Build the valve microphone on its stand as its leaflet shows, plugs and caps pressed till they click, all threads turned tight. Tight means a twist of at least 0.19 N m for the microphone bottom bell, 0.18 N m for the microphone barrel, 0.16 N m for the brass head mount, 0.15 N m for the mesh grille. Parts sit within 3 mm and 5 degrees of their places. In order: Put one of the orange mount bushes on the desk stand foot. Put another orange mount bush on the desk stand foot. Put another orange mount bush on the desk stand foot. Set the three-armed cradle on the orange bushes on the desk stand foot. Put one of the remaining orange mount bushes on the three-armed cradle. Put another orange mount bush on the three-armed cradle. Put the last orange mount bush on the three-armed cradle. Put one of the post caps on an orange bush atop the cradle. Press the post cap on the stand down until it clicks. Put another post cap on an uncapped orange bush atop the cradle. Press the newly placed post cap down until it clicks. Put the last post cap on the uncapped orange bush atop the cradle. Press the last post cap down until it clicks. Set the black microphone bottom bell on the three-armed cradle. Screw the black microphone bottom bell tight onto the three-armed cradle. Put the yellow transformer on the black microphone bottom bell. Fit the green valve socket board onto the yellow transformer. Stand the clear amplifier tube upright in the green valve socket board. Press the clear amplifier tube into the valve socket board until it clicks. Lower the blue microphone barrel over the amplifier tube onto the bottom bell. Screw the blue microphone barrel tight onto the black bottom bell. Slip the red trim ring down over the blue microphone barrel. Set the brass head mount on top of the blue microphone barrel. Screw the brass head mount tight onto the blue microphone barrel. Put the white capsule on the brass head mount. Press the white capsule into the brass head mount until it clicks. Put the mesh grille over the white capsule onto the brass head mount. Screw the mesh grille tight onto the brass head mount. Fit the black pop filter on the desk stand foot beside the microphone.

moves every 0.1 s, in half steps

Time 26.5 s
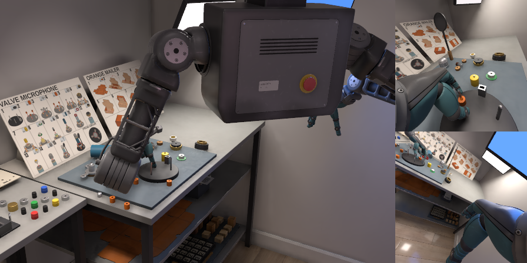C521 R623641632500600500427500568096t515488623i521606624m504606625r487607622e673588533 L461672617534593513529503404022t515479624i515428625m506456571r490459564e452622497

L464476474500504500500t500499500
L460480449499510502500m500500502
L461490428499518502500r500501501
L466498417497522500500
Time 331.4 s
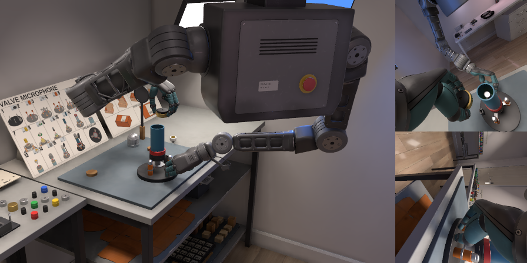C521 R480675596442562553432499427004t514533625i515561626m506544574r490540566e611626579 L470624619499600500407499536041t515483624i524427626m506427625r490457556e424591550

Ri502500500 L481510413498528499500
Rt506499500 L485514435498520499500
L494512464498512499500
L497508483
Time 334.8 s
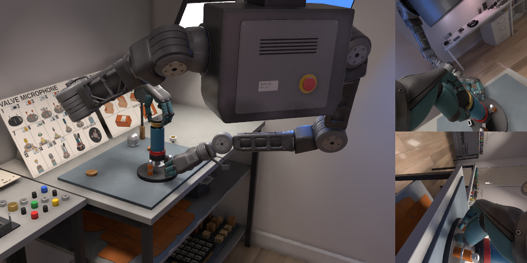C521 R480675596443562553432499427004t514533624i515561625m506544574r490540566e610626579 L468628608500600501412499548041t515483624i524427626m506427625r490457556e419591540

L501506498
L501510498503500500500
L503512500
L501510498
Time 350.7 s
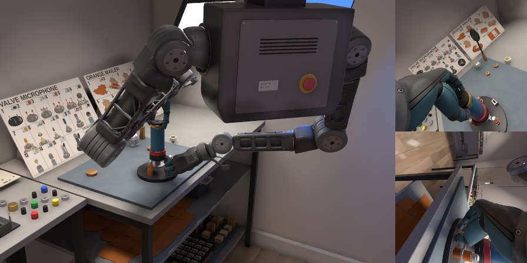C521 R480675596442562553432499427004t514533625i515560626m506544574r490540566e610625579 L467631608499600501578501437044t515483625i524425625m506424625r490460566e438616522

Lt500501500i500505500m500499500
Lt500498500i499501500m500501500
Lt501490498i499503499m500504499r500500499
Lt501483497i499506499m500508498r500500497
L501502498500524500500t501482497i499508499m500508498
Rt506499500i501501500 L501502498499566502500t501483497i499510499m500509498r500500497
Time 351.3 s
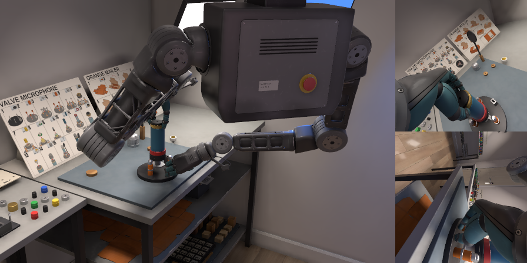C521 R480675596442562553432499427004t514533625i515560626m506544574r490540566e610625579 L468631608499600501570501429041t515481624i524426625m506425625r490460563e437615521

Ri502501499 L500502497497598500500r500500497
L500502497498610499500e405408434
L501502496500612497500t500482496i499508498r500500497
L501502496500612497500
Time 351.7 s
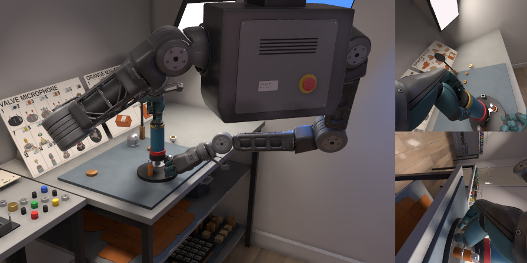C521 R480675596443562553432499427005t514533624i516562625m506544574r490540566e611625579 L468631608498600500502500400041t516482624i524426625m506426625r490460559e419599509

L501502498498608499500r500499497
L501502498498604499500e449408513
L500502497500598497500e459418530
Ri501499501 L497502498500594497500r500499499e478450538
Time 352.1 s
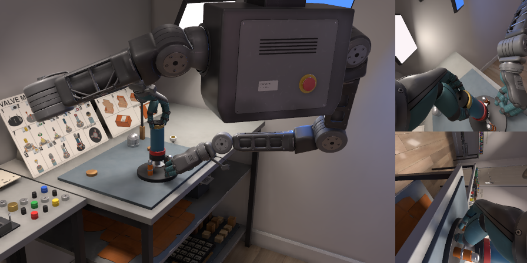C521 R480675596443562553431499427005t514533624i516562625m506544574r490540566e611626578 L468631608498600501436500423041t515482624i524426625m506426625r490459557e409581510

L500502500498594499500
L500502500497600500500
L503502500497606500500r499499499
L501502498498612499500
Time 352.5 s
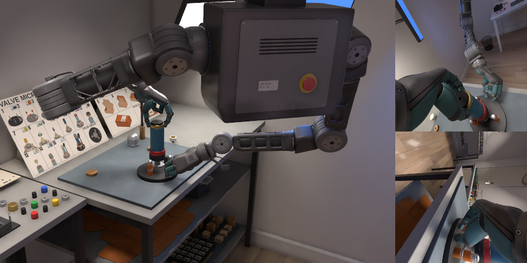C521 R480675596442562553432499427005t514532624i515560625m506544574r490540566e610625579 L467631608498600501401499483041t515482624i524426625m506426625r490457556e410584521

L503502500497614500500
L503502500497614500500
Rt506500501 L503502500497610500500
L501500498497578500500
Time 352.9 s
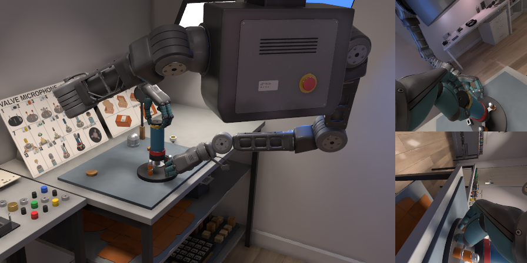C521 R480675596442562553432499427004t514533624i515561626m506544574r490540566e610625579 L467631608500600501417499556041t515482624i524426625m506426625r489457556e417588540

L504500498498536503500
hold
hold
Rt506499500
hold
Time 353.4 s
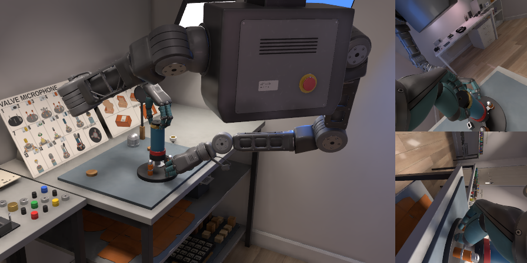C521 R480675596442562553432499427004t514533624i515561626m506544574r490540566e611625578 L467631608499600501422499563041t515482624i524426625m506426625r489457556e419589544

Lt499489499i500505500m500505499
Lt500498500i500501500m500501500
L501502498500496500500t500502500i500498500m500498500
L501502498500488500500t500503500i500496500m500496500
L501502498500468500500t500505500i500494500m500494500r500501502
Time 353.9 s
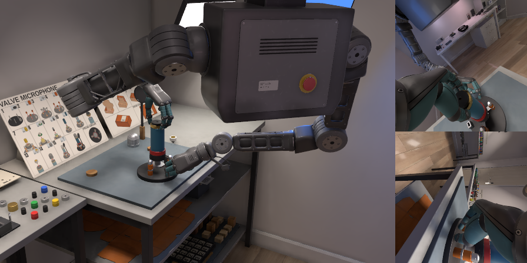C521 R480675596442562553432499427004t514533624i515561626m506544574r490540566e610625579 L467631608499600500418498558047t515485625i524423625m506423625r489457556e419589543

L501502498500434500500r500501505e474492447
L501502496501406498500t500502500r501503506
L500500497503394500500r501502506
Ri501501500 L501500498503392500500r500501505
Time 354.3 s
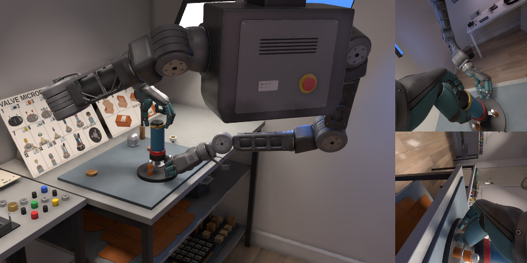C521 R480675596442562553432499427004t514533624i515561626m506544574r490540566e611625579 L467631608498600500400498497054t515488625i524420625m506419625r490460563e413587530

L501500498503390500500
L502502497501392498500r500500502
L502502497501396498500
L504500498503400500500e501502447
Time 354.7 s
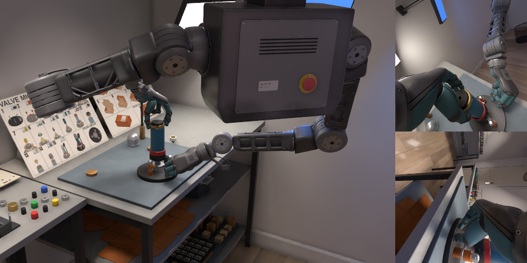C521 R480675596442562553432499427004t514533624i515561625m506544574r490540566e610625579 L467631608498600500428499430054t515488625i524420625m506419625r490460566e408580514

L506500499503402500500e527554453
L506502499501398498500e548592463
L503500500501394498500
L500500500502392501500
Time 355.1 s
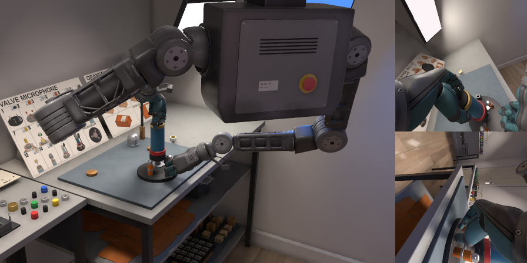C521 R480675596442562553432499427004t514533624i515561625m506544574r490540566e610625579 L468631608500600501492500400054t515488625i524420625m506419625r490460566e416593507

L500500500500390503500
L501502498502390501500
L503502500502390501500
L503500500499398502500
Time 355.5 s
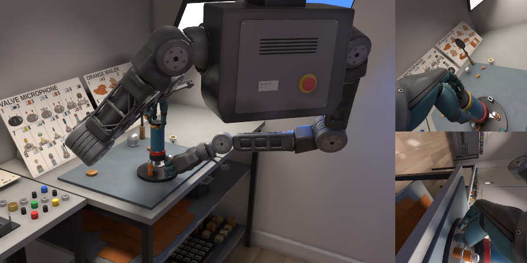C521 R480675596443562553432499427005t514533624i515561625m506544574r490540566e610625579 L467631608499600502563502423054t515488625i524420625m506419625r490460566e431612515

Ri501500501 L504500498497434500500
L504502498497472500500
L501504496
L502502497499500502500
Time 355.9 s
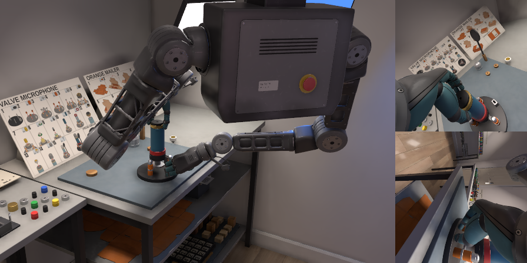C521 R480675596442562553432499427004t514533624i515560626m506544574r490540566e610625579 L467631608499600501578501438054t515488625i524420625m506419625r490460566e440617521

hold
hold
Lt500495500i499505500m500505500
hold
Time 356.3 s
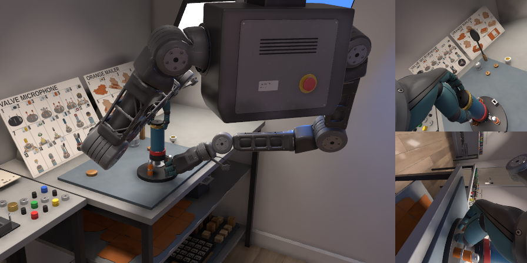C521 R480675596442562553432499427004t514533624i515560626m506544574r490540566e610625579 L467631608499600501578502437049t515486625i524422625m506422625r490460566e440617521

Lt500495500i500505500m500505500
Lt500496500i500502500m500505500
Lt500501500i500499500m500505500
Ri502501500 Lt500495499i500503499m500502499
Lt500487498i499506499m500504498r500500497
Lt501481497i499509499m500507498
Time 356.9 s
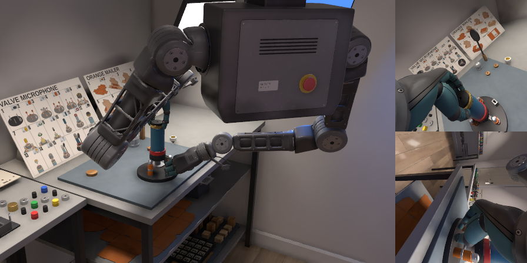C521 R480675596442562553432499427004t514533624i516561625m506544574r490540566e611625579 L467631608499600501578501437043t515482624i524425625m506425625r490460565e440617522

L501500498500508500500t501483497r500500497
L500500500498544499500t501483497i499510499m500509498r500500497
L498502499498584499500
L500502497498606499500r500500497
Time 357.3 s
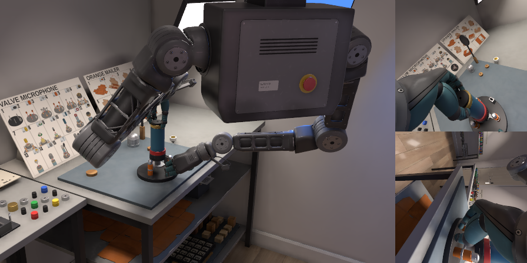C521 R480675596442562553432499427004t514533624i516561625m506544574r490540566e610625579 L467631608499600500557501418041t516482625i524426625m506426625r490460561e433613516

L501502496498612499500r500499497
Ri501500500 L502502497498612499500e414398455
L502504497498612499500
L501502498500608497500r500499498e442410498
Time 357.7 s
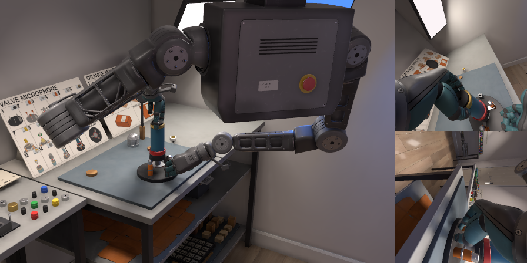C521 R480675596442562553432499427005t514533624i515561625m506544574r490540566e611625579 L467631608498600500482499402041t516482625i524426625m506425625r490459558e416594507

L501502498500604497500e450412521
L500504497500600497500e464434536
L498504499498596499500r500499499
L501504498498600499500
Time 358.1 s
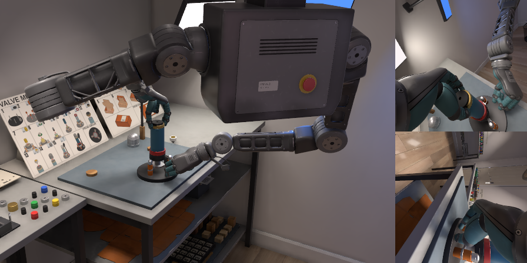C521 R480675596443562553431499427005t514533624i515561625m506544574r490540566e611626578 L467631608498600501422499437041t516482625i524426626m506426625r490458556e409582513

L501504498497606500500
L501504498497612500500
L501504498497614500500
L501504498497612500500e531512601
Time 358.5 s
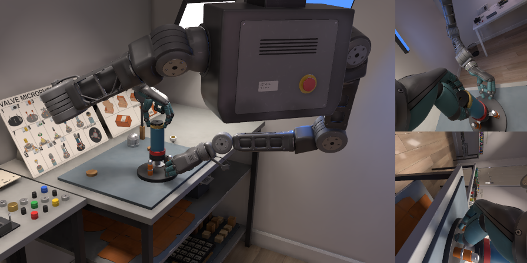C521 R480675596443562553431499427004t514533624i515561625m506544574r490540566e610626578 L467631608499600501400499508041t516482625i524426626m506426625r490457556e414588529

L501504498497612500500
L501502498496590502500
Ri501499501 L502502497498548503500t499482496
L502504497499514502500
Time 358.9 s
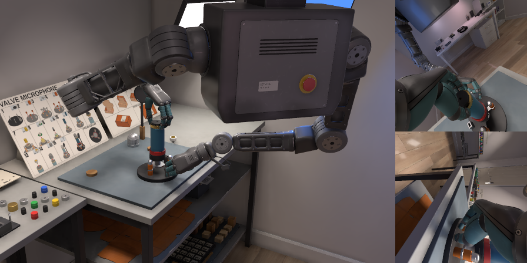C521 R480675596443562553432499427004t514533624i515561625m506544574r490540566e610626578 L467631608499600501422499562041t516482625i524426626m506426625r490457556e419589544

hold
hold
Lt500491498i500504499m500504499
Ri501501500 L501502498499498502500t501500500i500500501m500501500
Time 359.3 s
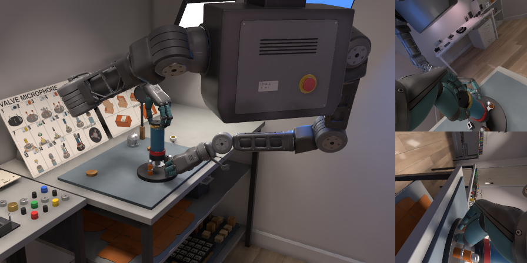C521 R480675596442562553432499427005t514532624i515560626m506544574r490540566e611626579 L467631608499600500422499563042t515483624i524426625m506426625r490457556e419589544

L501502498499490502500t500502500i500498500m500498500
L501502498502476501500t500503500i500496500m500496500
L502502497502444501500t500505500i500494499m500494500r500501502
L502502497502414501500t500503500m500496500r500501505
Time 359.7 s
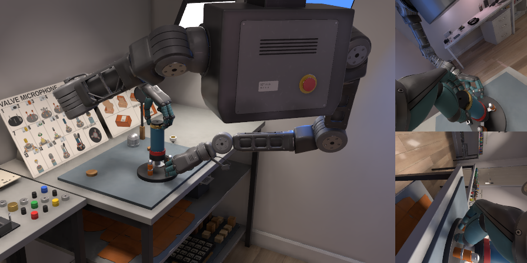C521 R480675596442562553432499427004t514533624i515561626m506544574r490540566e611626579 L467631608498600500408498539052t515487624i524421625m507420625r490458557e417589540

L501502498501396498500r500501506e464482410
L501500498501392498500r500501506
L501500498501390498500r500501505
L502500497503392500500r500501504
